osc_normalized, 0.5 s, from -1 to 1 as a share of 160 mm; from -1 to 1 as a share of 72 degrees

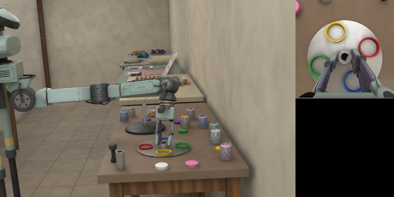R 838 -290 32, -20 -31 -93, -84 54 0, 37. Base. Camera 533 -1812 539, 15 97 -20, 98 -17 -5

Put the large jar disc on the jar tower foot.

[-0.041, 0.075, 0.196, 0.001, 0.000, -0.085, 1.00, 0.000, 0.000, 0.000]
